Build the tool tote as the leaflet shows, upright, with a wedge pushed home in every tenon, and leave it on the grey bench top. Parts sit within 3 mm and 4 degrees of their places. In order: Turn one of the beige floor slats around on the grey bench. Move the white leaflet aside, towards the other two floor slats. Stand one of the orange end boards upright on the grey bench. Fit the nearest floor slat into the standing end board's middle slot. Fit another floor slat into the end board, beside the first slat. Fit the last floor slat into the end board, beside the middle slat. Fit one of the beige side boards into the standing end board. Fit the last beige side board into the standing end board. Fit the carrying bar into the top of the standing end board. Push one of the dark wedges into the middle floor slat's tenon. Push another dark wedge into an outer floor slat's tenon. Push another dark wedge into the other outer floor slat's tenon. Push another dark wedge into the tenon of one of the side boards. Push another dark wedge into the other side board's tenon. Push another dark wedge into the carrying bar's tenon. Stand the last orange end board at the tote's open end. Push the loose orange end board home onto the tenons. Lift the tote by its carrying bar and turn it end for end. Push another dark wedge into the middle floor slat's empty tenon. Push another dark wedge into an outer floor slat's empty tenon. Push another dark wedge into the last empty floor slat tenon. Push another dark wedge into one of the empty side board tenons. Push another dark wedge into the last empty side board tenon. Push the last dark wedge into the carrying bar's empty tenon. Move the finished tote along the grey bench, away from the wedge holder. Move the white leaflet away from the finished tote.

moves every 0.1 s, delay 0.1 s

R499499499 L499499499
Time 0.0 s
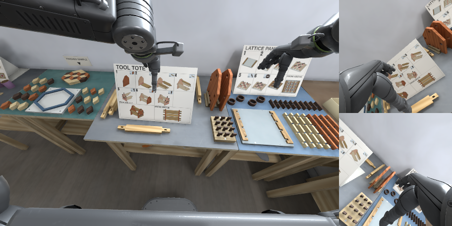C550 R581552338500600500501500600081t513490603i518589604m503590605r489590602l476588586e619506249 L490555338500600500499500400081t513510603i518411604m503410605r489410602l476412586e419496288

R499497499 L499498499
R499493499e499493501 L499493499e500494501
R499486498e500486501 L499486499e500487501
R499477498e500478501 L499478498e500479501
R499470498e499473501 L499471498e500474500
R499466499e498470501 L499466498e500472499
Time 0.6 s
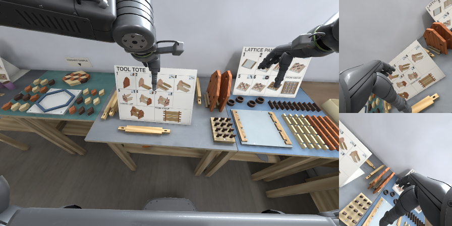C550 R581552338500600500501500600081t513490603i518589604m503590605r489590602l476588586e619505249 L490555337500600500499500400081t513510603i518411604m503410605r489410602l476412586e419495288

R499467499e498470501 L499467499e500472499
R499471499e499472501 L499471499e500473500
R499472499e500473501 L499473499e500474501
R499473499e500473501 L499473499e500473501
R499472498e500472501 L499472499e500473501
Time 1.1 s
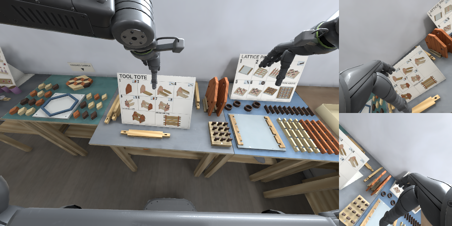C550 R581550338500600500501500600081t513490603i518589604m503590605r489590602l476588586e619506249 L490553338500600500499500400081t513510603i518411604m503410605r489410602l476412586e419496287

R499472498e499471501 L499472499e500472501
R499471498e499471501 L499471498e500472501
R499471499e499471502 L498471498e500472500
R498471499e499472502 L498472499e500473501
R498472499e499472502 L499472499e500473501
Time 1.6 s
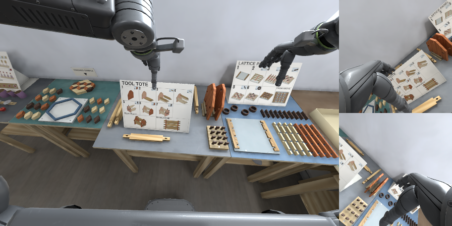C550 R581550338500600500501500600081t513490603i518589604m503590605r489590602l476588586e619506249 L490553337500600500499500400081t513510603i518411604m503410605r489410602l476412586e419496287

R499473499e500472501 L499473499e500473501
R499476498e500473501 L499476499e501473502
R499482498e501478502 L499483498e501479502
hold
hold
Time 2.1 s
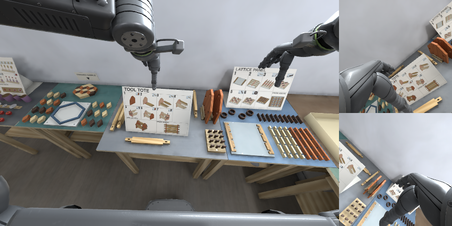C550 R581551338500600500501500600081t513490603i518589604m503590605r489590602l476588586e619506249 L490555338500600500499500400081t513510603i518411604m503410605r489410602l476412586e419496288

hold
hold
hold
Lr500503501
Li501500500m501500500r500520500l501510505
Li502500500r501549484l504536503
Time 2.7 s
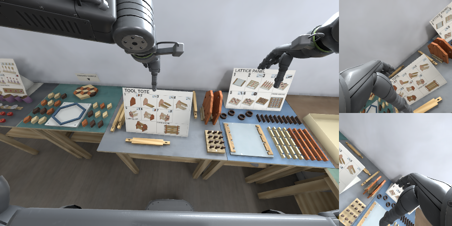C550 R581552338500600500501500600081t513490603i518589604m503590605r489590602l476588586e619506249 L490555337500600500499500400081t513510603i518411604m503410605r489410602l476412586e419496288

Lm502500500r502551462l506553484
Lr502533457l505543462
Lr501510472l502519464
hold
Ll500499493
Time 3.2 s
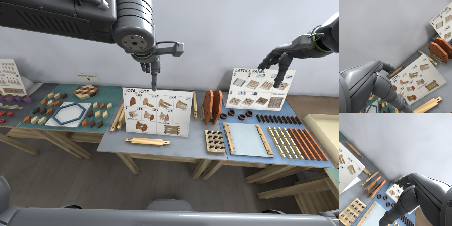C550 R581552338500600500501500600081t513490603i518589604m503590605r489590602l476588586e619506249 L490555337500600500499500400081t513510603i520411604m505410605r491467560l482468555e419496288

L495499499t500497501i500507501m500504500r500500496l500500496
L484499501t500491501i500512501m500509500
L472504503t500489501i500513501m500512500
L464518504500501500500t500488500i500505500m500511500
L463535504t500496500i500504500m500505500e471521499
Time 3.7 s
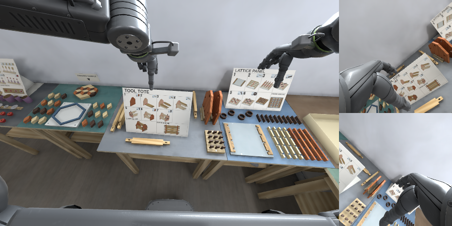C550 R581552338500600500501500600081t513490603i518589604m503590605r489590602l476588586e619506249 L487555338500600500499500400070t513503605i520422605m505419605r491467556l482468550e416497287

L470552503500501500500t500498500i500499500m500501500e479524506
L479563502t500492500i500505500m500504500r500499499e488526513
L487569501500501500500t500498500i501500500m500501500e494529518
L490571500t500492500i500504500m500504500l501499499e493540523
L491572499500501500500t500502500i500499500m500499500l501500500e493548524
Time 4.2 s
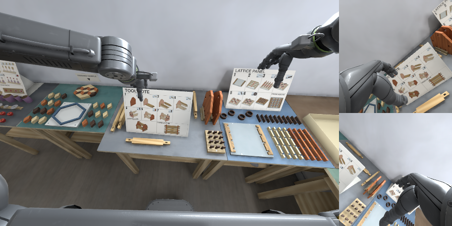C550 R581552338500600500501500600081t513490603i518589604m503590605r489590602l476588586e620506249 L476575340500600500497500400054t513493605i520427606m505426605r491466555l482468550e408507289

L491572499501502500500e492557523
L490573499m500499500e492558519
L490573499e494559516
L490573499e495561512
L490573499501501499500e496557508
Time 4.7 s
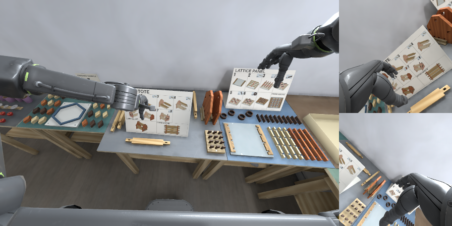C550 R581552338500600500501500600081t513490603i518589604m503590605r489590602l476588586e619506249 L473605340500600500495500400056t513495605i520426606m505426605r491466555l482467550e405528298

L490573499e499556506
L490573500e499557501
L490573500501501500500e503556500
L490573500
L491572500501501500500
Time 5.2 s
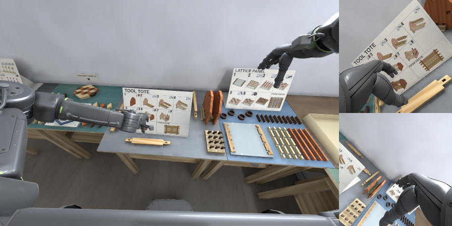C550 R581552338500600500501500600081t513490603i518589604m503590605r489590602l476588586e619506249 L469635341500600500494500400057t513495605i520426606m505426605r491466555l482467550e405551300

L492569500
L494559500e514538499
L496546499
L498527499
L498513499
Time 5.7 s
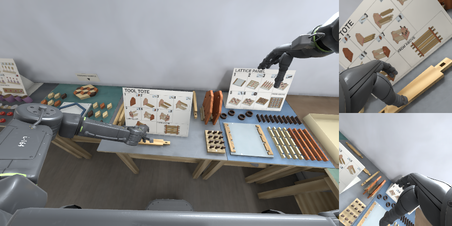C550 R581552338500600500501500600081t513490603i518589604m503590605r489590602l476588586e619506249 L466661341500600500493500400057t513495605i520426606m505426605r491466555l482467550e409568300

hold
hold
L500500500500501500500
L500499500
hold
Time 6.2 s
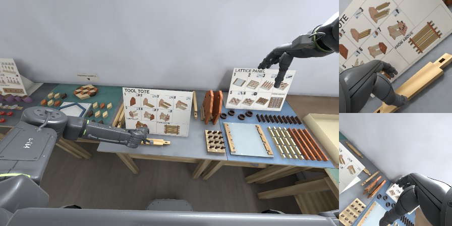C550 R581552338500600500501500600081t513490603i518589604m503590605r489590602l476588586e619506249 L466664341500600501493501400057t513495605i520426606m505426605r491466555l482467550e410570299

hold
L499505499
L500513498
L500519498
L500522499
